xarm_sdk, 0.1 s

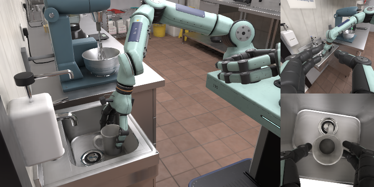R 711 -107 78, 33 3 -95, 9 -100 0, 91, tips 0 -58 177, 15 55 178, -15 55 178. L 451 156 404, 60 -74 -31, -78 -63 -1, 39, tips 0 32 176, 15 -30 178, -15 -30 178. Camera 884 611 653, -33 -81 -48, -92 39 -3
right.set_servo_cartesian([711.0, -107.2, 77.9, -180.0, -19.1, 4.9])
right.set_gripper_position(506)
right.move_thumb(0.0, -57.8, 176.6)
right.move_index(15.2, 55.4, 178.2)
right.move_middle(-15.2, 55.4, 178.2)
left.set_servo_cartesian([450.6, 156.1, 403.8, -178.1, -72.0, -52.7])
left.set_gripper_position(219)
left.move_thumb(0.0, 31.6, 176.3)
left.move_index(15.2, -30.2, 178.1)
left.move_middle(-15.2, -30.2, 178.1)

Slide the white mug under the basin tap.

right.set_servo_cartesian([711.0, -107.3, 77.9, -179.9, -19.1, 4.8])
right.set_gripper_position(473)
right.move_thumb(0.0, -53.8, 176.6)
right.move_index(15.2, 50.4, 178.2)
right.move_middle(-15.2, 50.4, 178.2)
left.set_gripper_position(217)
left.move_thumb(0.0, 31.2, 175.9)
left.move_index(15.2, -30.2, 178.2)
left.move_middle(-15.2, -30.2, 178.2)
